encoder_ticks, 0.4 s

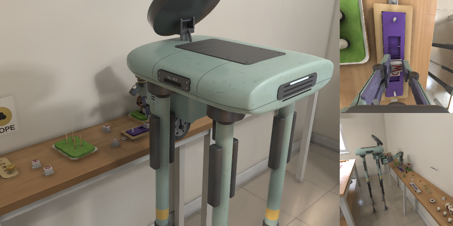R joints 89 109 -73 130 116 -101 133, 513 -141 937, -14 -12 -98, -99 0 14, 25. Torso joints 618. Base. Camera -626 729 1554, 70 -60 -40, -65 -76 0
3064,3283,1218,3526,3364,900,3564,25,618,0,0,2048

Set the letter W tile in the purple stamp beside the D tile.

3062,3273,1195,3537,3344,913,3574,19,618,0,0,2048
